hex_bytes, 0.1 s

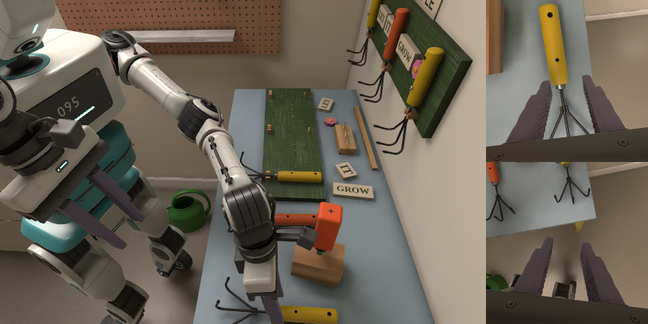R -209 411 260, 34 94 -4, -38 10 -92, 40. L 38 617 208, 19 96 -22, -9 -21 -97, 44. Base. Camera 1545, -3 71 70, 100 5 0

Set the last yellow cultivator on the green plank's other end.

800800800800800800B068267E4839800800800A7A800800800
